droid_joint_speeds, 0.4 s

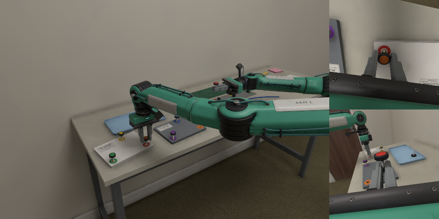R joints 65 -3 -65 47 -37 36 -89, 750 244 147, 17 99 -1, 99 -17 0, 5. L joints 77 50 -70 35 77 -89 -15, 695 663 43, 0 0 -100, 0 100 0, 24. Torso joints 560. Camera -41 1001 590, 77 -45 -46, -52 -85 -3

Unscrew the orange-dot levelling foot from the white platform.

[0.00, 0.00, 0.00, 0.00, 0.00, 0.00, 0.00, 0.96, -0.01, 0.00, 0.02, 0.01, -0.01, -0.01, 2.08, 0.82, -0.001]
